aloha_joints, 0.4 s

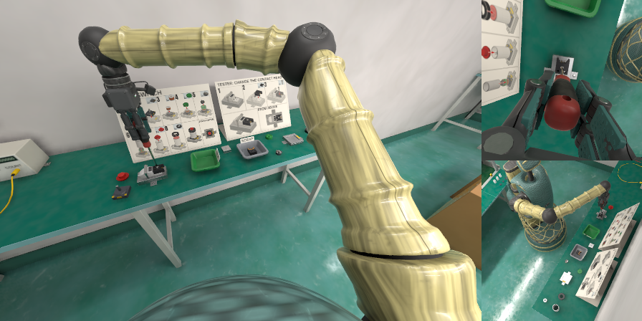R joints 119 1 84 82 -60 -88 -19, 643 279 214, 0 1 -100, -99 -15 0, 31. Torso joints 440. Head -6 41. Camera 133 -9 497, 75 -8 -66, -10 -99 0
[2.077, 0.011, 1.466, 1.438, -1.055, -1.537, -0.328, 0.28, 0.440, -0.105, 0.717]

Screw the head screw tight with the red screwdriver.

[2.178, -0.008, 1.336, 1.442, -0.942, -1.440, 0.493, 0.00, 0.439, -0.102, 0.716]
